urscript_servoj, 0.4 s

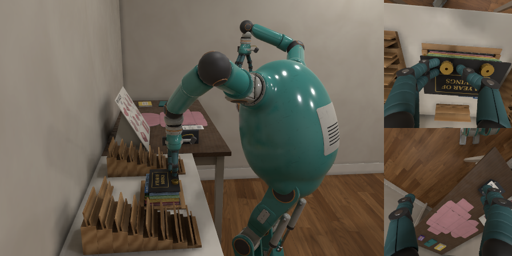R joints 107 95 -58 109 116 -110 -45, 386 -343 368, 1 0 -100, 0 100 0, 126, tips 0 -75 146, 12 74 147, -12 74 147. L joints 94 134 -114 142 -100 57 164, 197 443 79, 1 0 -100, -73 68 -1, 32, tips 0 25 145, 12 -24 146, -12 -25 147. Torso joints 451. Base. Camera -577 1273 576, 61 -74 -28, -77 -64 1
servoj([1.8638, 1.6606, -1.0091, 1.9024, 2.0189, -1.9210, -0.7842]) # right
rq_move(0) # right
set_thumb([0.000, -0.075, 0.146]) # right
set_index([0.012, 0.074, 0.147]) # right
set_middle([-0.012, 0.074, 0.147]) # right
servoj([1.6458, 2.3365, -1.9923, 2.4861, -1.7388, 0.9912, 2.8690]) # left
rq_move(191) # left
set_thumb([0.000, 0.025, 0.145]) # left
set_index([0.012, -0.024, 0.146]) # left
set_middle([-0.012, -0.025, 0.147]) # left
set_torso([0.451])
set_base([0.000, 0.000, 0.0000])

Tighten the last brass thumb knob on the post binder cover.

servoj([1.6429, 2.3365, -1.9909, 2.4852, -1.7367, 0.9874, 2.8949]) # left
rq_move(195) # left
set_thumb([0.000, 0.023, 0.146]) # left
set_index([0.012, -0.022, 0.147]) # left
set_middle([-0.012, -0.022, 0.147]) # left
set_base([0.000, 0.000, 0.0002])
